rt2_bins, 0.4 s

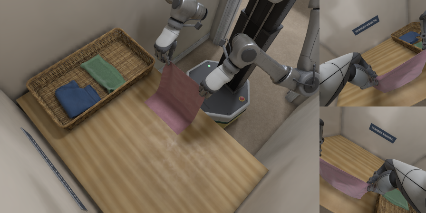R 618 19 258, -2 14 -99, 99 13 0, 0, tips 17 42 136, 27 54 136, 6 51 135, -11 51 132. L 589 223 259, 2 -14 -99, -99 -13 -1, 0, tips 17 -40 136, 24 -54 136, 6 -52 136, -11 -51 131. Base. Camera 1070 496 1089, -31 -34 -89, -80 60 6

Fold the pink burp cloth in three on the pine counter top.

0 113 126 125 128 128 128 254 128 128 128 128 128 128 128 128 128 128 128 128 114 126 125 128 129 128 255 128 128 128 128 128 128 128 128 128 128 128 128 128 128 128
